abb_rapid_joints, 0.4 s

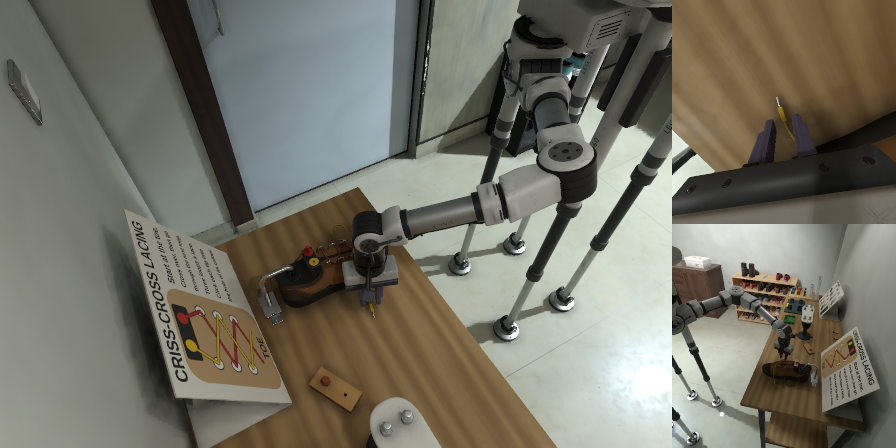R joints -65 98 109 91 87 72 -100, 757 226 822, 3 9 -100, 97 -26 0, 24. Torso joints 635. Camera 981 686 1734, -20 -59 -78, -92 39 -6
MoveAbsJ [-64.9,98.0,108.5,90.7,87.2,72.2,-99.7], vmax, fine, tool0;
g_MoveTo 23.7;
Set_torso [634.7];

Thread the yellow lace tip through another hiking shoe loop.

MoveAbsJ [-64.1,97.1,109.5,89.9,87.7,71.8,-104.1], vmax, fine, tool0;
g_MoveTo 0.0;
